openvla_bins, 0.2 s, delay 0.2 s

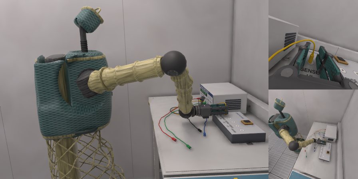R 542 118 1526, 100 -6 -3, -1 24 -97, 30. Base. Camera 1441, -5 -97 -24

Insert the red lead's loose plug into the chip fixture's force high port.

109 124 126 128 124 130 67 128 128 128
